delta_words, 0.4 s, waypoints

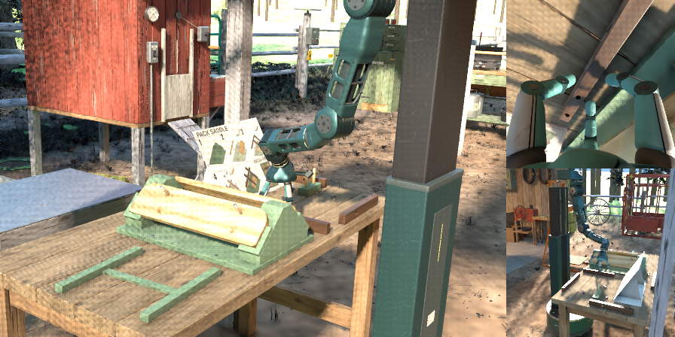R 111 603 1875, 0 100 0, -56 0 -83, 55, tips 0 -36 152, 31 18 152, -31 18 153. Base. Camera 641, 1 25 97, 100 -4 0

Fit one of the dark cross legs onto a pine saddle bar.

R left 1 down 28 near 1 open 1t500500501i500500501m500500500 B500500500
